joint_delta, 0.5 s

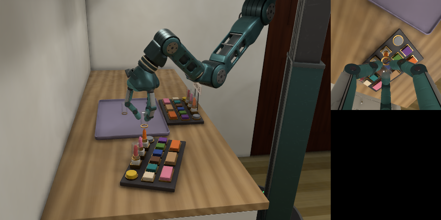R joints -60 46 82 -23 -94 -151, 395 458 139, 0 0 -100, -92 -38 0, 17, tips 0 -16 151, 15 8 151, -15 9 151. Torso joints 591. Base. Camera 90 1280 510, 25 -89 -37, -96 -28 2

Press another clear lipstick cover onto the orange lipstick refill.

R499466471500559526505t500528481i465480471m535480470 B500500500
